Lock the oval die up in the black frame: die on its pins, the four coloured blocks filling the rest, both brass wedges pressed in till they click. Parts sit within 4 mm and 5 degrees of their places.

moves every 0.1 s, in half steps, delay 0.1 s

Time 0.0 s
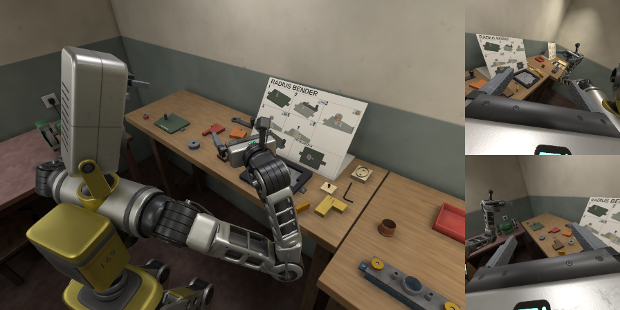C538 R494594399467507594594498533110e523661341 L413588461595507469470487405110e335649459

hold
R500496500 L500496500
R500486500e500486500 L500486500e500486500
R500472500e499472502 L500472500e500470500
R500458500e500458500 L500458500e500460500
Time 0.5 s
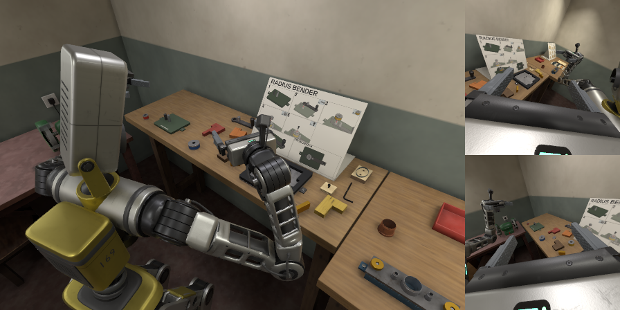C538 R494591399467507594594498533110e523660341 L413586461595507469470487405110e335648459

R500448500e503448497 L500450500e501450503
R500446500e504446495 L500448500e501448503
R500452500e503450497 L500450500e501452503
R500460500e500460500 L500458500e500460500
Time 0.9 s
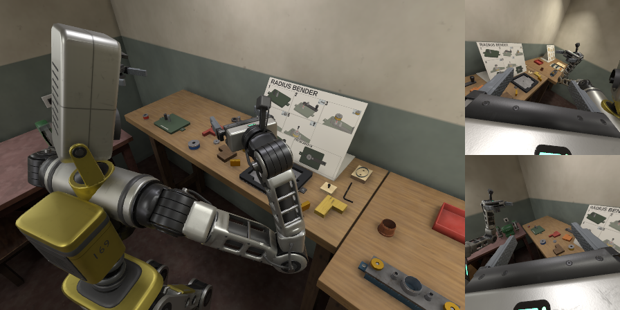C538 R494580399467507594594498533110e524649340 L413575460595507469470487405110e336638460

R500460500e499460502 L500460500e500460500
R500460500e499460502 L500460500e500460500
R500462500e497462501 L500462500e500462500
R500460500e498460499 L500460500e500460500
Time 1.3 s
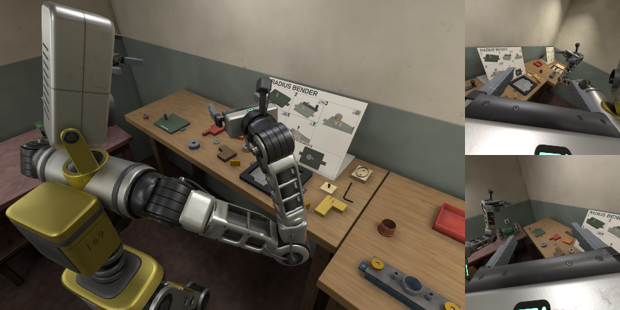C538 R494572399467507594594498533110e524640340 L413566460595507469470487405110e336629460

R500460500e499460502 L500458500e500458500
R500460500e499462502 L500460500e498460499
R500468500e494468504 L500468500e497466497
R500480500e492482503 L500480500e498478495
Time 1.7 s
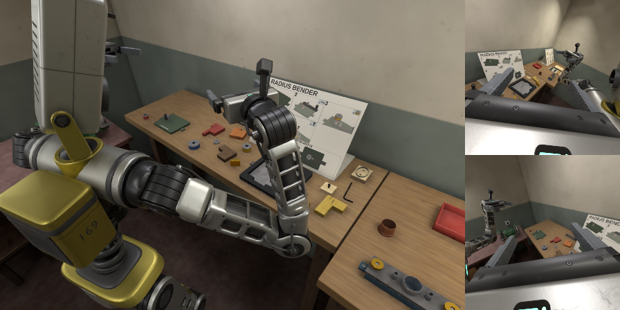C538 R494563399467507594594498533110e523631341 L413557461595507469470487405110e336620460

hold
hold
hold
hold
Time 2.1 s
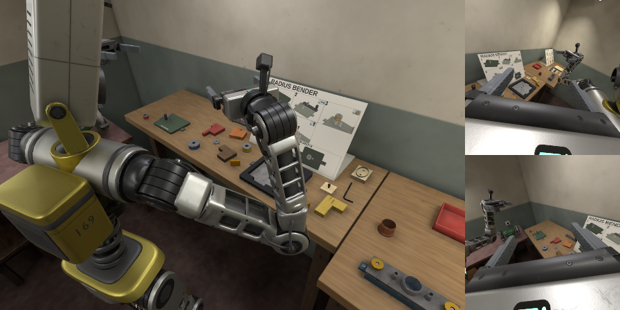C538 R494562399467507594594498533110e522629341 L413556461595507469470487405110e335617459

hold
R502510501493502492500
R507522503484502486500
R509532504479504479500
R511536505476504476485
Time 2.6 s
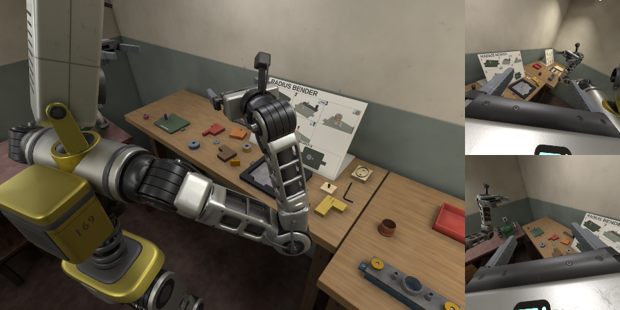C538 R495564399468514594594495533110e523627339 L413556461595507469470487405110e335617459

R514540504472504474500
R516542503471504476500
R516544503471504476500
R518544504471504476500
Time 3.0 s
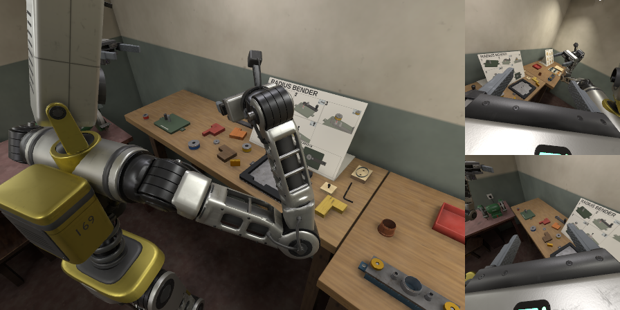C538 R498572400476537590594484532095e526621334 L413556461595507469470487405110e335617459

R519546502471504476500
R519548502471504478500
R521554503471504478500
R523556502471506478500
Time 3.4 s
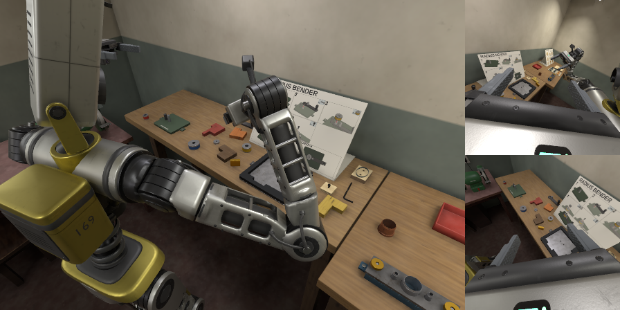C538 R502582401486559580591475534095e527614329 L413556460595507469470487405110e335617459

R526560501470506480500
R528562502470504480500
R530568503469504481500
R530574503469502481500
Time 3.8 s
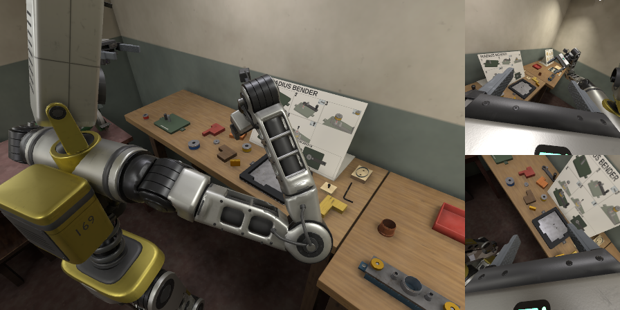C538 R507595401500576565588469537095e527610326 L413556460595507469470487405110e335617459

R533580504468498483500
R535582505469494486500
R529568504476492489500
R520548505485492495500
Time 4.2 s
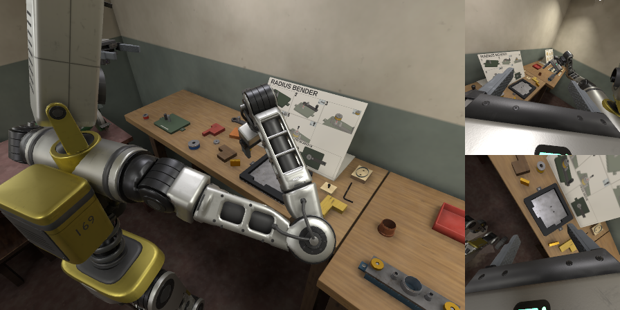C538 R514612402509589545583468546095e527608323 L413556461595507469470487405110e335617459

R510524502492496498500
R502508501
hold
hold
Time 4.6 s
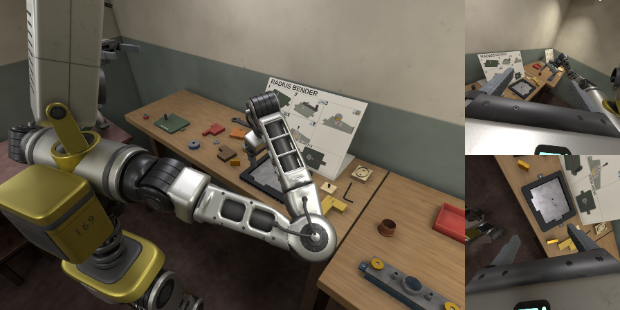C538 R517619403510592538581470551095e527607323 L413556461595507469470487405110e335617459

hold
R500500500
B500500498
B499500493
B497500486
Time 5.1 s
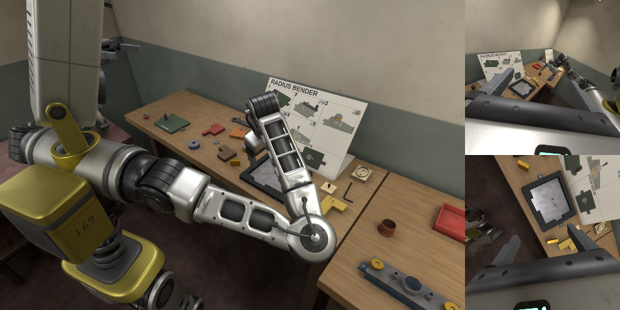C538 R517619402510592538581470550095e527608323 L413556461595507469470487405110e336617459

B496500479
R501500498 B495500471
B494500464
R501500498 L503500499 B492500457
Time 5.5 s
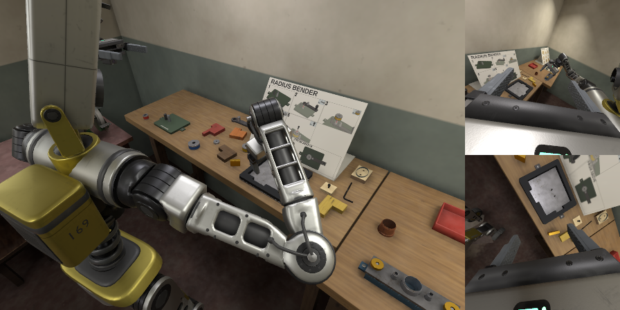C538 R519619392513592538584470544095e524608314 L420556458592507462463487408110e341617462

B491501451
B490501445
B489501440
B488500435
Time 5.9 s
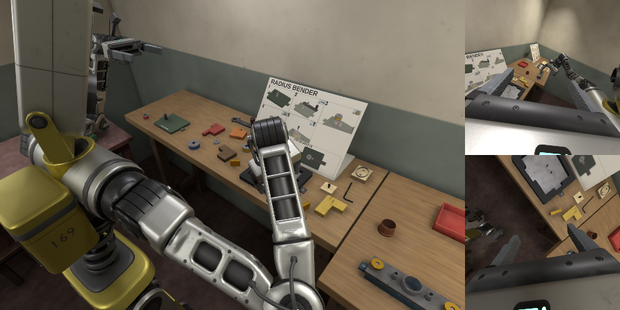C538 R521619370518592535590470531095e514608294 L433556450585507449450487415110e355617466

R501500498 B487500430
B487501426
L500500500 B486501423
B486501420
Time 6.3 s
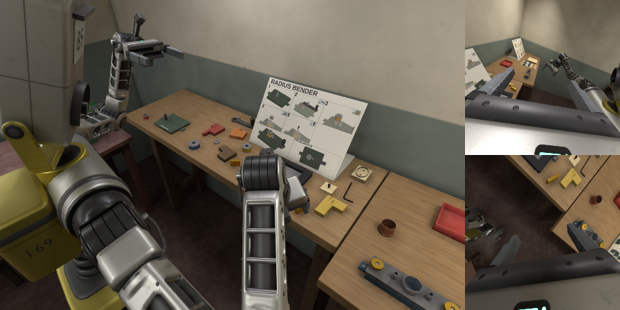C538 R518619340525592531595470511095e496608267 L449556437572507431433487427110e376617469

B485501418
B485502416
L500500500 B485501415
B485501415
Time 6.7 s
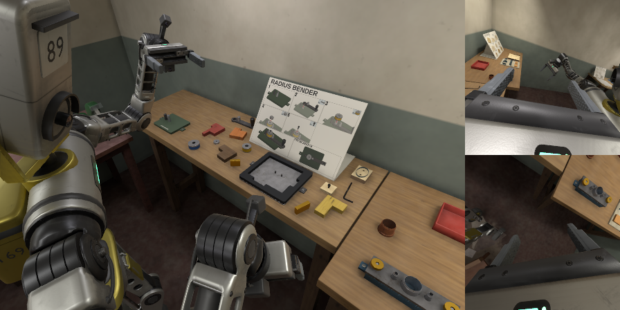C538 R506619306532592523595470487095e467609242 L464556417553507416417487446110e400617467

B485501416
B485501418
B485501420
B486501422
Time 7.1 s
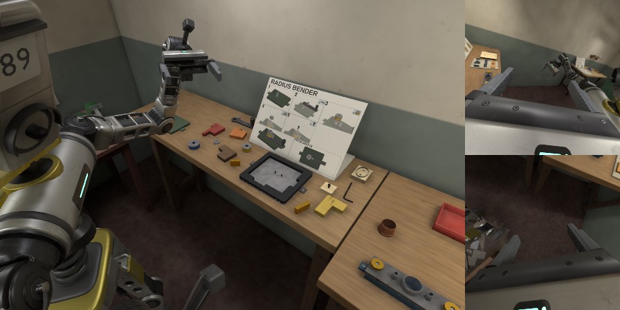C538 R487619276537592515588470464095e432609223 L473556394531507405406487469110e424617458

B486501425
B487501428
L499500502 B488501433
B489501438
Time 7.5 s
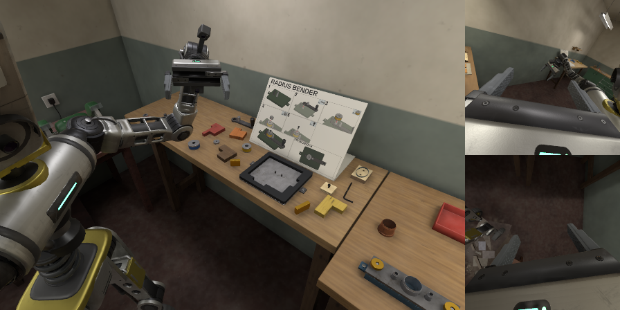C538 R463619254539592506578470445095e398609215 L477556372509507401401487490110e443617445

B490501444
B491500449
B492500455
B493500462
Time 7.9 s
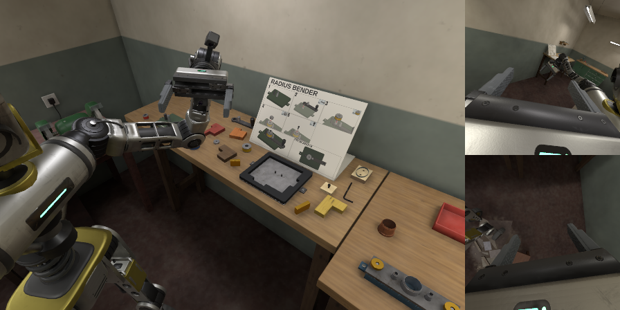C538 R443619242540592499568470433095e371609214 L476556356492507401401487507110e455617433

R502500501 L499500502 B494500469
B496500476
B497500483
R502500501 L502500501 B498500491
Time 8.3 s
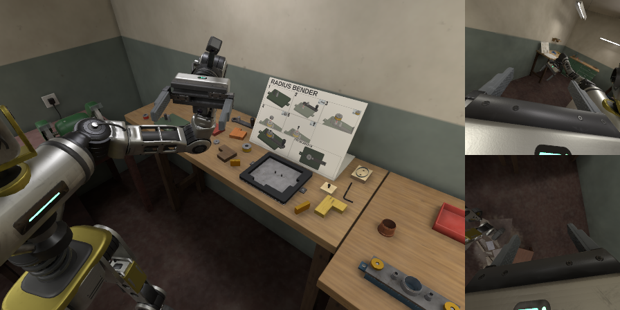C538 R432619237540592496562470428095e356608215 L474556348484507402402487515110e461617425

L501500503 B500500499
B504500507
B508500514
B512500522
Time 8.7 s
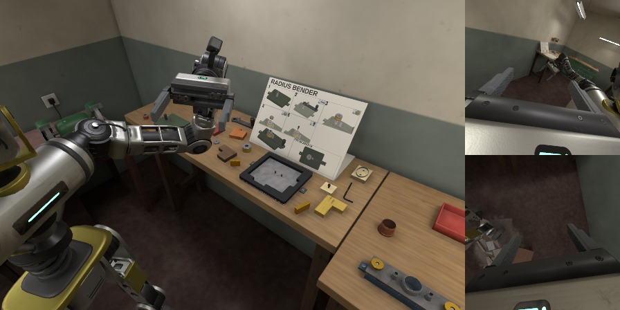C538 R433619237540592496562470428095e355608215 L475556349484507402402487515110e462617425

R502500501 B517501530
B521501537
B525501544
R502502501 L502500501 B528501550
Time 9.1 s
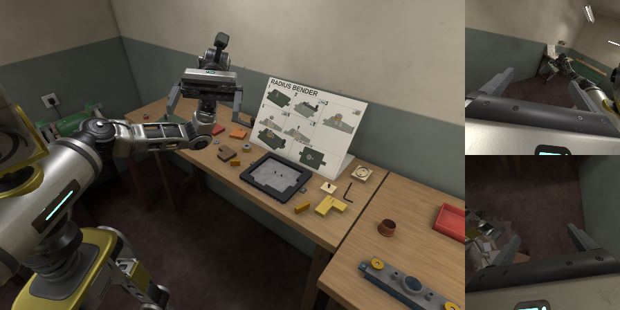C538 R451619242540592500569470434095e373607213 L482556357494507400401487505110e461617431

B532502557
R502500501 L501500503 B535502562
B538502567
R502500501 B540503572
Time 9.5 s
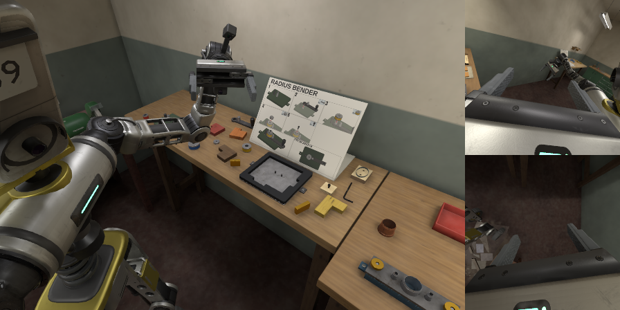C538 R482619255539592507579470447095e408607212 L492556373511507401402487488110e459617442

B542503576
B543503579
B545503581
B546504583
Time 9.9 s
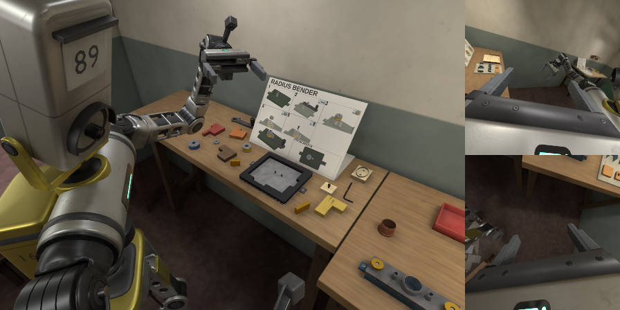C538 R518619279536592516589470467095e454607220 L500556397534507406407487466110e452617456

B547504584
B547504584
B546503583
B545503582
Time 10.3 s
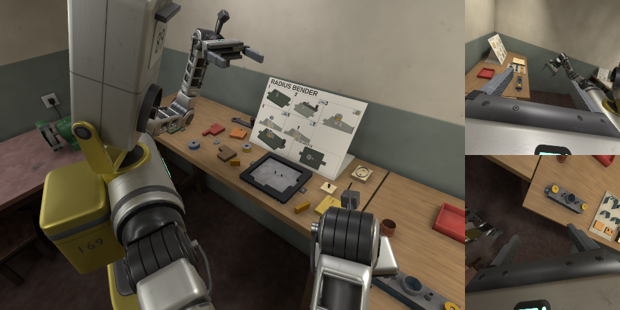C538 R549619315531592524595470490095e502607242 L503556424556507418418487443110e442617469

B544503580
B543503577
B541503573
B539503569
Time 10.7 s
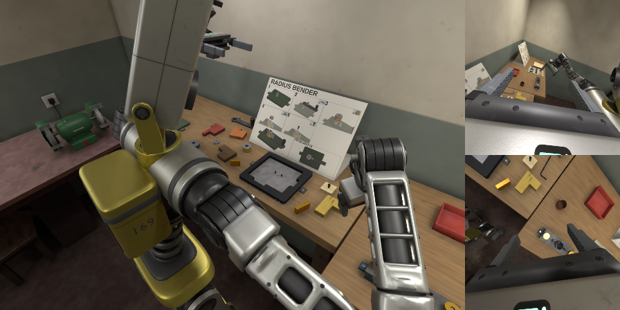C538 R570619355525592531595470513095e542607273 L499556450574507433434487426110e429617479

L498500499 B536502564
B533502559
B529501553
B526501547
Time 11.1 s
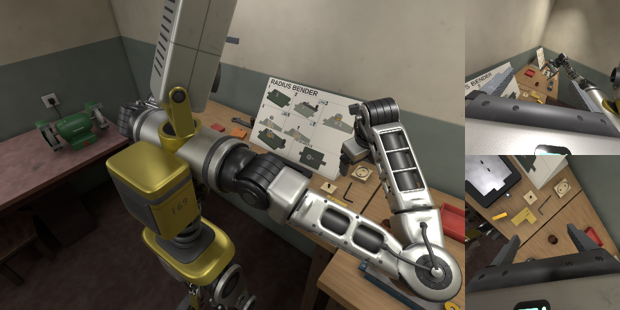C538 R579619389518592535590470531095e568607305 L491556469585507448449487415110e417617485

B522501540
L501500498 B518501533
B514500525
R499500497 B510500517
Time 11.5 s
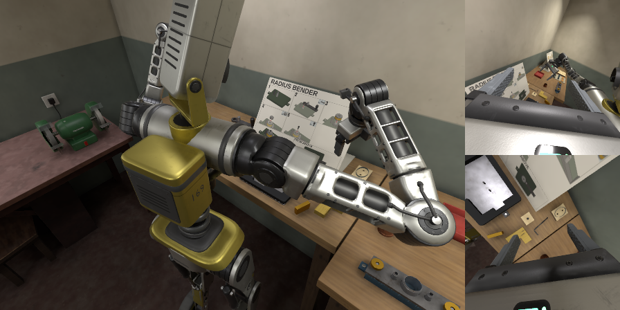C538 R581619410514592537586470541095e581607327 L485556480591507458459487410110e408617487

R500500496 L503498499 B506500510
hold
hold
L499500497
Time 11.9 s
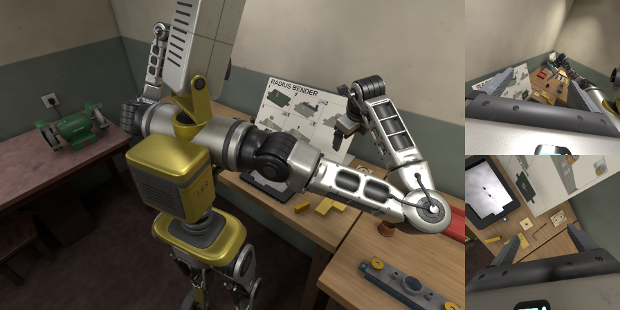C538 R582619415513592537585470543095e584608334 L484556482592507461462487409110e406617488

hold
hold
hold
hold
R519524507497492503500
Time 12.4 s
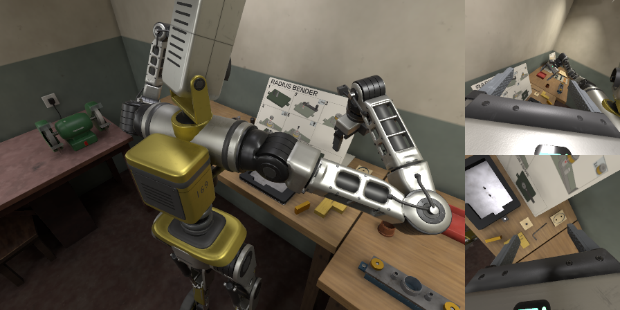C538 R582619414514592537585470543095e584608334 L484556482592507460461487409110e406617488

R537550515492486507500
R554570522490480513500
R560576528491476516500
R563578531493478519500e510502522
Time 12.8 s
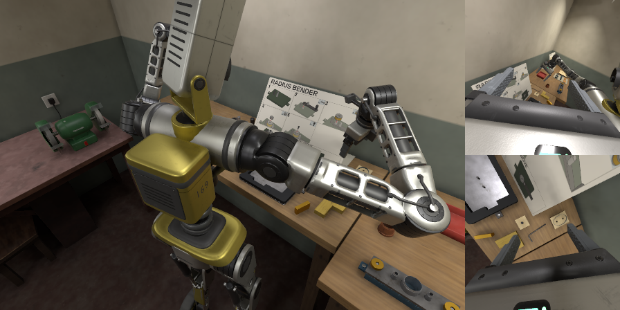C538 R590630418503594533581479554095e584609334 L484556482592507461462487409110e406617488

R566576533498480523500e509536548
R567574537502480525500
R564572538503482523500
R553572533502486521500
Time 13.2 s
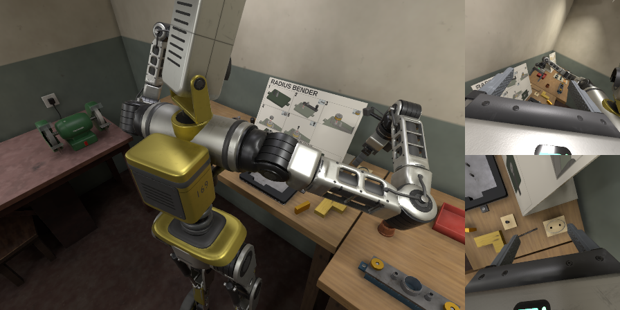C538 R604647425481593530575493566095e586614343 L484556482592507461462487409110e406617488

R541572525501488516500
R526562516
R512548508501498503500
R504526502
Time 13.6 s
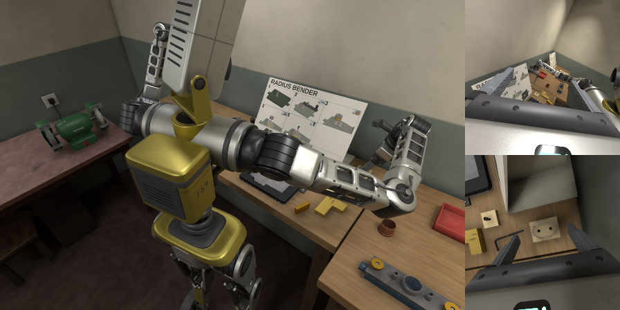C538 R612661430470591529570500571095e586622356 L484556482592507461462487409110e406617488

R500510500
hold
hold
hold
